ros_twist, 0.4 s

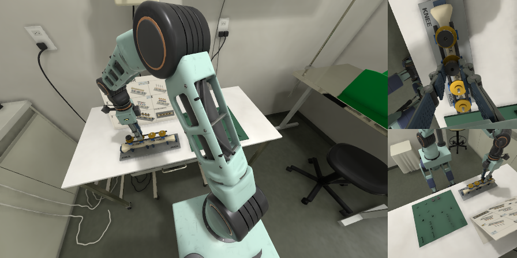R 462 284 898, 0 -1 -100, 100 3 0, 27. Base. Camera -5 115 1421, 62 -16 -76, -26 -97 0

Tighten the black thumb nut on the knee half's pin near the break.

twist: {linear: {x: 0.000, y: 0.000, z: 0.000}, angular: {x: 0.00, y: -0.02, z: -1.92}}
gripper: {position: 0.025}
cmd_vel: {linear: {x: 0.000, y: 0.000}, angular: {z: 0.000}}
